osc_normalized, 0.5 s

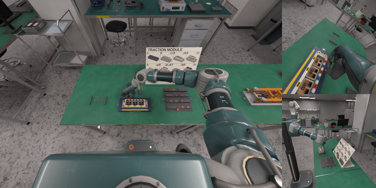R 442 90 75, -13 0 -99, -1 100 0, 3, tips 18 33 106, 18 58 108, 7 44 66, -10 42 59, -22 40 54. Base. Head 0 60. Camera 121 -2 688, 50 0 -87, 0 -100 0

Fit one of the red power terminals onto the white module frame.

[-0.005, 0.074, -0.077, 0.000, 0.000, 0.000, 0.99, 0.000, 0.000, 0.000, 0.000, 0.000, 0.000, 0.000, 0.000, 0.000, 0.000, 0.000, 0.000, 0.000, 0.000, 0.000, 0.000, 0.000, 0.000, 0.000, 0.000]
